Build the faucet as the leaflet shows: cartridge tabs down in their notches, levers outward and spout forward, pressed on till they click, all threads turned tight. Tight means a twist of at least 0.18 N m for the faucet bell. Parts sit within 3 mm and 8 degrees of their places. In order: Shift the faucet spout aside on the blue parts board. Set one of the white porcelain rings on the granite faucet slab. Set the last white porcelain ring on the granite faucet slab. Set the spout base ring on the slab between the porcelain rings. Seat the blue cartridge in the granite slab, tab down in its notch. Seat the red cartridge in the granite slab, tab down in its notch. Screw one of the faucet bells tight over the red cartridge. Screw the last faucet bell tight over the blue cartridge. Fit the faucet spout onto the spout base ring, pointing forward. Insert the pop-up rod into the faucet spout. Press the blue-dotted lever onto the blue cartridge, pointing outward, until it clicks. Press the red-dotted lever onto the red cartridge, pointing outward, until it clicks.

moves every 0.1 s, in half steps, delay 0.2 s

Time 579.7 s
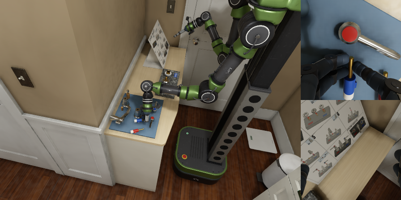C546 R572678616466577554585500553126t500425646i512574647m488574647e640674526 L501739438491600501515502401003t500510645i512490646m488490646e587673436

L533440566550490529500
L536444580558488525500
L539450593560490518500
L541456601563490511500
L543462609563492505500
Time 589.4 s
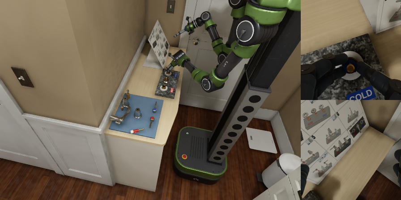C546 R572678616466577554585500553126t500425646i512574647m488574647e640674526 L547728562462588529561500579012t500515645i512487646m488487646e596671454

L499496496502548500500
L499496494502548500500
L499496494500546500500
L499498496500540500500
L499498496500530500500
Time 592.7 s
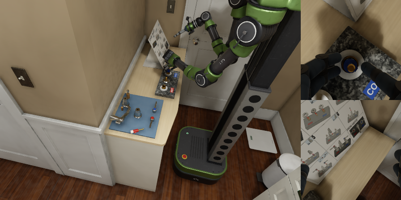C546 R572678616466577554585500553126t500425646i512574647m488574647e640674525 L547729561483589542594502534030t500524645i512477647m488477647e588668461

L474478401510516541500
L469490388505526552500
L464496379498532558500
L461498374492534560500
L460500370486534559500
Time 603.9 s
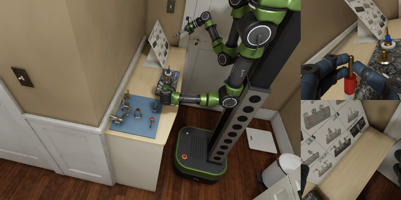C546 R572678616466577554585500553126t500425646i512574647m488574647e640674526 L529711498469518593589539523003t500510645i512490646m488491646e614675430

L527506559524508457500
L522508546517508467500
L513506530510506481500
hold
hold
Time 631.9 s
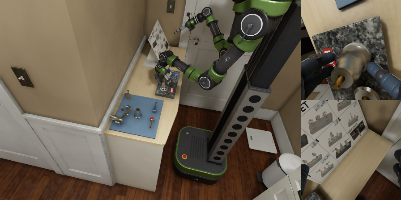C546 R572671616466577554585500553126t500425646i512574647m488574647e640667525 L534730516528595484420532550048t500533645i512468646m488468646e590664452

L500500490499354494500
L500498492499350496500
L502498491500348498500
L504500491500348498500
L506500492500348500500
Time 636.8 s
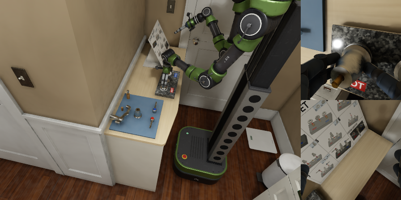C546 R572671616466577554585500553126t500425646i512574647m488574647e640667525 L535730516488593466528536589033t500526645i512476646m488475646e591663453

L505498488500652498500
L503498487500652500500
L503498487500652500500
L501498487500652500500
L497498488498650500500
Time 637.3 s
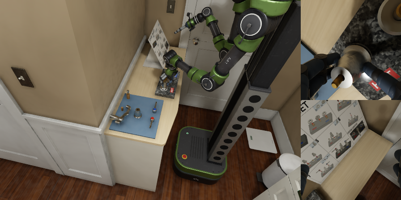C546 R572671616466577554585500553126t500425646i512574647m488574647e640667525 L536730516466593489588536531033t500526645i512476646m488476646e594665449

L495498489498650500500
L493498489498650500500
L493498489498650500500
L492498492499652502500
L490498494499652502500
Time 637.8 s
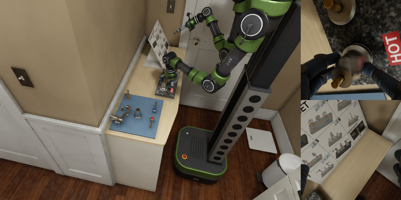C546 R572671616466577554585500553126t500425646i512574647m488574647e640667526 L536730515473593524572536441033t500526645i512476646m488476646e594665447

L491498496500652502500
L489498498500652502500
L490498500500652502500
L492498502500652502500
L493498504500650502500
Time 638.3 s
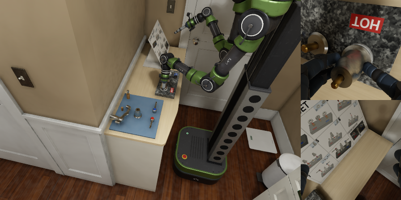C546 R572671616466577554585500553126t500425646i512574647m488574647e640667526 L535730515510593535477536410033t500526645i512476646m488476646e592665448

L495498505500650502500
L498498507500650502500
L498498507502652501500
L500498508502648501500
L501498506502632501500
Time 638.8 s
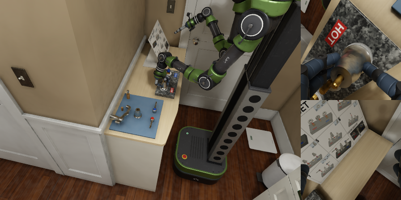C546 R572671616466577554585500553126t500425646i512574647m488574647e640667525 L534730515535593509411536473033t500526645i512476646m488475646e589663452

L501498506502610501500
L501498504500572500500
L500498502500540500500
hold
hold
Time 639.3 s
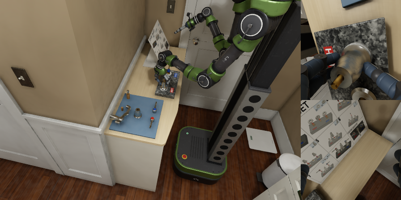C546 R572671616466577554585500553126t500425646i512574647m488574647e640667525 L534730516530593480421536550033t500526645i512476646m488475646e588663454

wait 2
L501498498t500494499i500506499m500506499
Lt500501500i500501500m500501500
Lt500502500i500499500m500499500
Lt500503500i500498500m500497500
Lt500503500i500496500m500496500
Lt500504500i500495499m500495499
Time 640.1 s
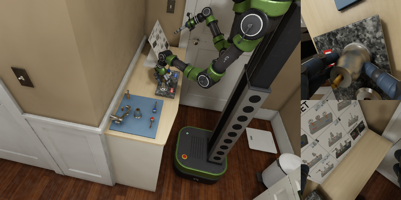C546 R572671616466577554585500553126t500425646i512574647m488574647e640667525 L534730516528593478425536556036t500526645i512474647m488474647e588663454

Lt500504500i500495499
Li500497500m500498500
hold
hold
L501498498500486500500t500501501
L499498496500458500500
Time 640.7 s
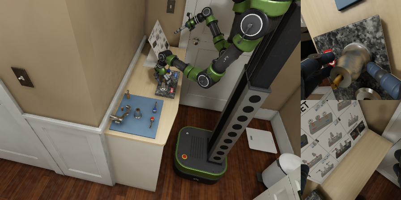C546 R572671616466577554585500553126t500425646i512574647m488574647e640667525 L534730516529593478425536555048t500532645i512467647m488468647e588663454

L499498494500424500500
L500498490500390500500
L502498489500368500500
L501498487500356500500
L502500489500350502500
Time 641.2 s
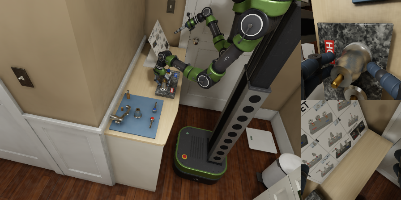C546 R572671616466577554585500553126t500425646i512574647m488574647e640667525 L534730516535593492409536521049t500533646i512467647m488468647e588663453

L502500491499348502500
L504500493498348500500
L506500492498350500500
L506498492500350500500
L507498494500350500500
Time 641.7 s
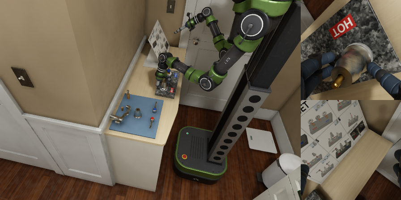C546 R572671616466577554585500553126t500425646i512574647m488574647e640667525 L535730515528593523428536440049t500533646i512467647m488468647e591664450

L509498496500348500500
L510500498498348500500
L508498500498350500500
L508500500498350499500
L509500502500350498500
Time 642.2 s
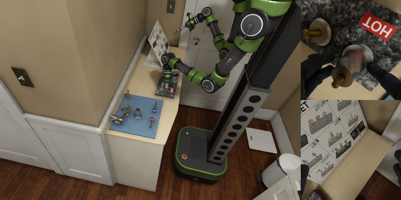C546 R572671616466577554585500553126t500425646i512574647m488574647e640667525 L535730515491593535523536410049t500533646i512467647m488468647e594665447

L507500502500348498500
L507498504500348500500
L505498503500348500500
L503498505500348500500
L501498506502348500500
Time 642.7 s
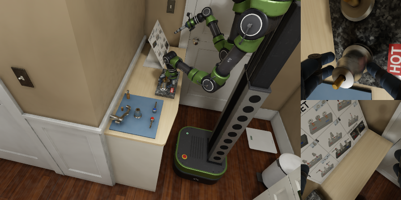C546 R572671616466577554585500553126t500425646i512574647m488574647e640667526 L536730516465593511589536473049t500533646i512467647m488468647e594665448

L499498506502348500500
L499500504502350500500
L499500502501350498500
L497498503502350500500
L494498501502348500500
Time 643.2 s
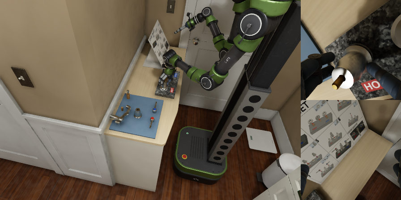C546 R572671616466577554585500553126t500425646i512574647m488574647e640667526 L535730516470593479575537555049t500533646i512467647m488468647e592664451

L494498501500348500500
L494498501500358500500
L496498499500376500500
L498500499502408501500
L500500498502446501500
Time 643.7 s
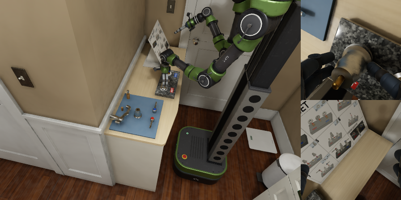C546 R572671616466577554585500553126t500425646i512574647m488574647e640667525 L535730516507593464484537592049t500533646i512467647m488468647e589663454

hold
hold
L501498498
hold
Lt500495500i500504500m500504500
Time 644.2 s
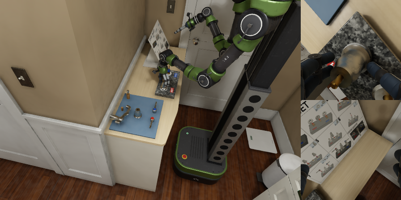C546 R572671616466577554585500553126t500425646i512574647m488574647e640667525 L534730516517593469456536582049t500533646i512467647m488468647e589663454

Lt500494500i500505500m500505500
Lt500494500i500505500m500505500
Lt500494500i500505500m500505500
Lt500497500i500505500m500505500
Lt500499500i500502500m500500499
Lt500493498i500504499m500504499
Lt500488496i500508498m500508498
L501500498500504500500t500484494i500511496m500512497
L504498499500526500500t500485495i500511497
L506498499500556500500
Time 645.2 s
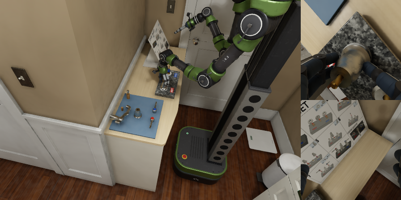C546 R572671616466577554585500553126t500425646i512574647m488574647e640667525 L534730516517593469456536582036t500526646i512474647m488473646e589663454

L510498498498594500500
L510498498500622500500
L511498495500640500500
L511498493500648500500
L511498493500652500500
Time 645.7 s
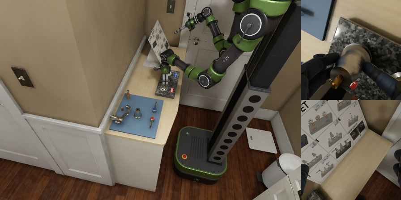C546 R572671616466577554585500553126t500425646i512574647m488574647e640667525 L535730517503593464491536593034t500525645i512475646m488474646e590663454

L508498492500652500500
L508498490500652498500
L505498488500652498500
L503498487498652499500
L501498487498652500500
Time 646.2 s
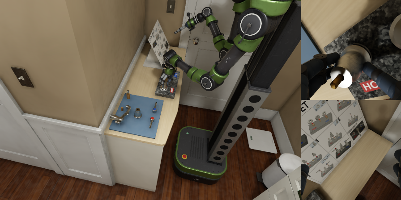C546 R572671616466577554585500553126t500425646i512574647m488574647e640667525 L536730516469593482580536548034t500526645i512475646m488475646e593664451

L499498486498652500500
L497498486500652500500
L495498487500650500500
L493498489498650500500
L492498492499650502500
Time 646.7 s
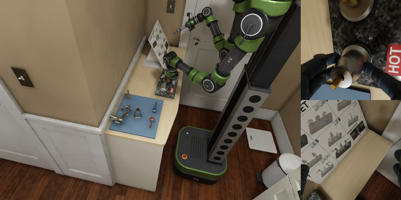C546 R572671616466577554585500553126t500425646i512574647m488574647e640667526 L536730515469593518582536456034t500526645i512475646m488475646e594665448

L490498492499652502500
L490498494500652502500
L489498497500652502500
L489498498499652502500
L490498502499652502500
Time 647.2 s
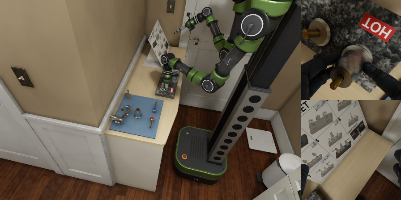C546 R572671616466577554585500553126t500425646i512574647m488574647e640667526 L535730515496593536515536408034t500526645i512475646m488475646e593665447

L491498504500652502500
L493498506500652502500
L495498505502652501500
L498498507502650501500
L498498509502650501500
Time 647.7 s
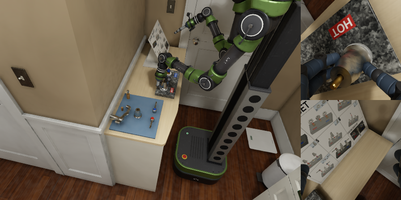C546 R572671616466577554585500553126t500425646i512574647m488574647e640667525 L534730515531593519423536448034t500526645i512475646m488475646e590664451

L500498508502648501500
L502498508502632501500
L503498505502610501500
L503498503500572500500
L502498501500540500500
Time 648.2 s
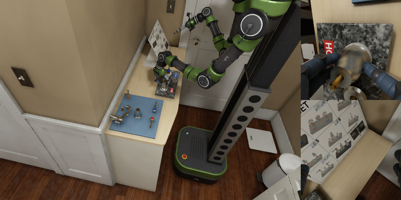C546 R572671616466577554585500553126t500425646i512574647m488574647e640667525 L534730516533593486414536535034t500525645i512475646m488475646e588663453

hold
hold
hold
hold
Lt500493499i500505499m500506499
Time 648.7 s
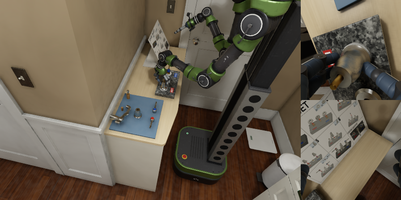C546 R572671616466577554585500553126t500425646i512574647m488574647e640667525 L534730516528593478425536556034t500525645i512475647m488474646e588663454

Lt500499500i500501500m500501500
L501498498t500501500i500499500m500499500
Lt500503500i500497500m500497500
Lt500504500i500496500m500496500
Lt500505500i500495500m500495500
Lt500504500m500497500
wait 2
Lt500501500
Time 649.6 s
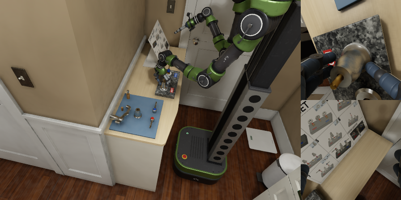C546 R572671616466577554585500553126t500425646i512574647m488574647e640667525 L534730516528593478425536555046t500532645i512468647m488468647e588663454

L501498498500484500500
L501498496500458500500
L501498494500420500500
L500498490500386500500
L500498490500362500500
L499500488500350502500
